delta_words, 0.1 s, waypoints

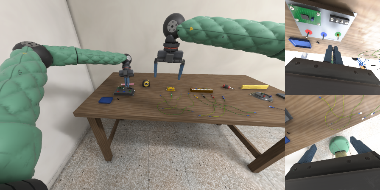R 128 181 475, 0 100 0, 96 0 -27, 110. L -123 345 689, 4 86 -51, 99 -8 -7, 7. Camera 1226, 0 53 85, 100 0 0

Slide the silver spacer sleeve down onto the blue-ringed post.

R right 0 tipaway 0 L left 22 down 2 away 8 tipnear 6 ccw 3 tipleft 3 close 7
